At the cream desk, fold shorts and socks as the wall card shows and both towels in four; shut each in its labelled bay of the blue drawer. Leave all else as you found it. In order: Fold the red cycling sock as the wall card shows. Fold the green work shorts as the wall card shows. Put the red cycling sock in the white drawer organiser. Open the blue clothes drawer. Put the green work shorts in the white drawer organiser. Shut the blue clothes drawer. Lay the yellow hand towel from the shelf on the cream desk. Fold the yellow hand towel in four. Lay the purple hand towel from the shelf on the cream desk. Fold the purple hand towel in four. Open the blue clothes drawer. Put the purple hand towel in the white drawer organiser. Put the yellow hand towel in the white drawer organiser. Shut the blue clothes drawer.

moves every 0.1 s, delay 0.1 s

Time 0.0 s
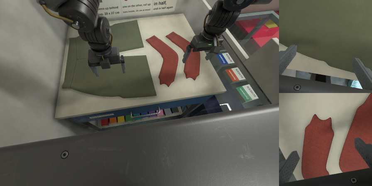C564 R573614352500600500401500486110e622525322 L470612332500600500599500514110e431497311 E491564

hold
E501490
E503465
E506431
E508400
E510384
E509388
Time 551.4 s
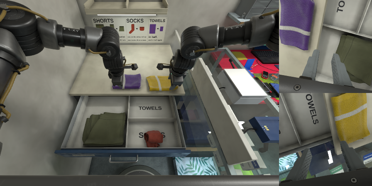C552 R548623366500596529501471596058e597528323 L477623368501596529498529404026e424533330 E500552

R499499499
hold
hold
hold
R500502500 L500502500
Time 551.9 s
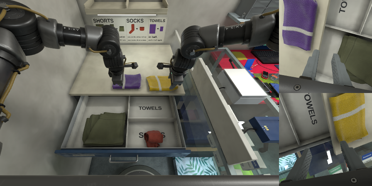C552 R548623366500596529501471596058e597528323 L477623368501596529498529404026e424533330 E500552

R500507500e499505500 L500507500e502504499
R500515500e499513499 L500515500e502512499
R500522500e500522499 L500522500e501521499
R500527500e500527500 L500527500e500527500
R500532500e500530501 L500532500e500530501
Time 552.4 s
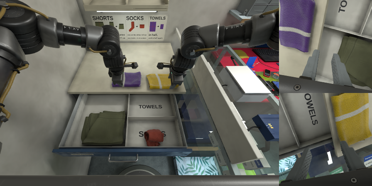C552 R548624366500596529501471596058e597527323 L477624368500596529498529404026e425531330 E500552

R500529500e500528501 L500529500e500528501
R500524500e500524500 L500525500e500524500
R500522500e500523500 L500522500e500523500
R500523499e500523500 L500523499e500523500
R500523500e500523500 L500522499e500523500
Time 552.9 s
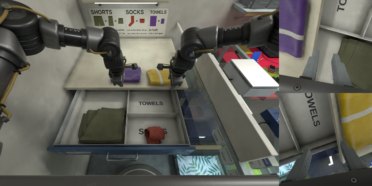C552 R548625366500596529501471596058e597529324 L477625368501596529498529404026e425534330 E500552

R500523500e500523500 L500522500e500523500
R500522500e500522500 L500522500e500522500
R500518499e500519499 L500518500e500519500
R500511500e501513498 L500511500e500513499
hold
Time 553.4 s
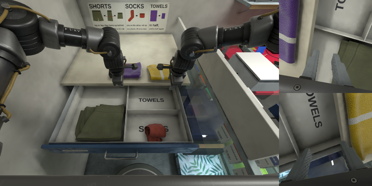C552 R548624366500596529501471596058e597528323 L477624368500596529498529404026e425533330 E500552

hold
hold
hold
hold
R501500511498500500494 L500500512500500499522
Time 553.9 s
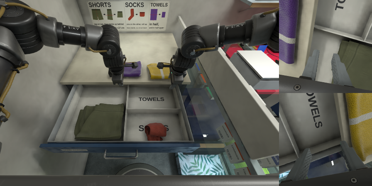C552 R548623366500596529501471596058e597527323 L477623368501596529498529404026e425532330 E500552

R502500522497500500500 L501500525499500497500
R502499529496501500500 L501500533499499496500
R502500530496501500500 L501500533499499496500
R502499529497500500500 L501499532499500496500
R502501527497500500500 L501500531499500496500
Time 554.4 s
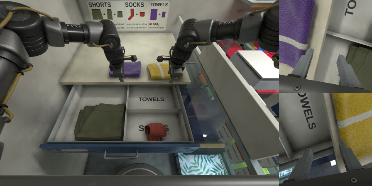C552 R549623380500597523501477597052e591530325 L478622384506596527501527404048e427535330 E500552

R502504527497500500500 L502505531499500496500
R502508526497500500500 L501509529499500496500
R501511521498500500500 L501511523
R501511514 L500511516
R501511509 L501510511
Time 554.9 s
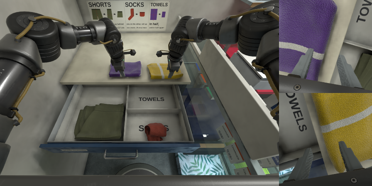C552 R550627390500598519502481598052e582535328 L479627395511596525502525403048e434541332 E500552

R500511507 L501511509
R500512507 L501512509
R500513507 L500513510
R501513508 L500513509
R501511507 L501512508
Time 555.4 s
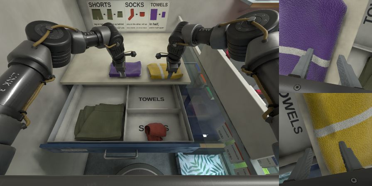C552 R550632394500598519502481598052e578540330 L479632400511596525502525403048e439547332 E500552

R500507504 L501507505
L500503502
hold
hold
hold
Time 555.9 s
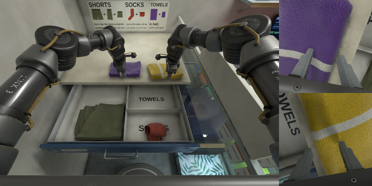C552 R550634395500598519502481598052e577542330 L479634401511596526502526403048e441549332 E500552

hold
hold
R500499500
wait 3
R500501500 L500501500
R500506500 L500505500
R500510500 L500510500
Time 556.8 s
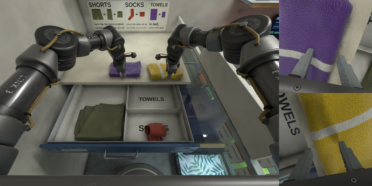C552 R550635395500598519502481598052e577543330 L479635401511596526502526403048e442549332 E500552

R500510501 L500510500
R500506501 L501506500
R500503501 L501503500
R500502500 L500503500
R500503500 L500503501
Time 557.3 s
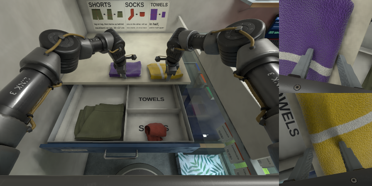C552 R550638395500598519502481598052e576545331 L479638401511596526502526403048e442552332 E500552

R500503501 L500503501
R500503501 L500503501
R500503500 L500504501
R500504500
R500504501 L500504501
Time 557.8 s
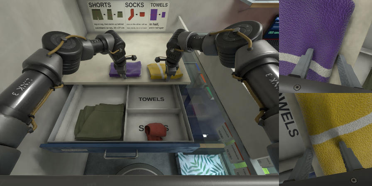C552 R550639396500598520502480598052e575546331 L479639402511596526502526403047e444553333 E500552

hold
hold
hold
R500502501499500500460 L500504501500500500460
R500502501499500500460 L500504501500500500460
R500502500500500500460 L500503501500500500460
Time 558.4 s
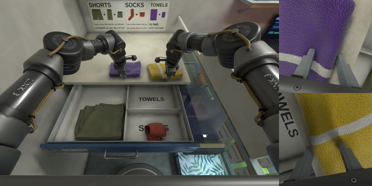C552 R550640396500598519502481598030e575547331 L479639402511596526502526403022e444553332 E500552

R500501499500500500490 L500502499500500500490
R500503499499500500490 L500504499500500500492
R500505500499500500493 L500506499499500500495
R500504501499500500490 L500506500499500500494
R500504500499500500495 L500503500499500500494
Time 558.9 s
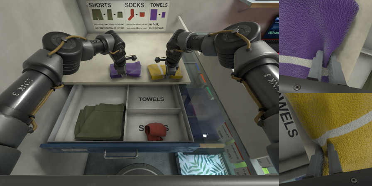C552 R550639396500598520502480598010e575546331 L479639402511596527502527404010e443553333 E500552

R500504500499500500495 L500504499499500500495
R500504500499500500493 L500505499499500500495
R500504500499500500494 L500505499499500500495
hold
R500504500500500500495
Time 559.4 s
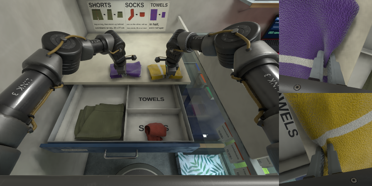C552 R550639396500598520502480598008e575547331 L479639403511596527502527404009e443553333 E500552

hold
L500504499
hold
hold
hold
hold
L500505499
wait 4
L500504499
hold
hold
hold
R500493499
R500485498499500500500
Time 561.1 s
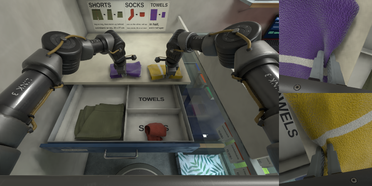C552 R550638396500598520502480598008e575546331 L479639402511596527502527404009e443553333 E500552

R500478498
R499476499499500500500
R499474499
R499474498
R499475497
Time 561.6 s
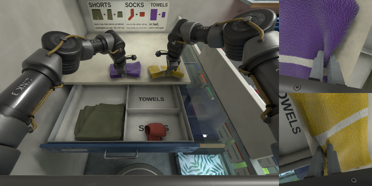C552 R550625395500598519502481598008e577537330 L479639402511596527502526404009e443553332 E500552

R498475496499500500500
R497474494499501500500
R496474492499502501500
R496474490500503501500
R496474489500504501500
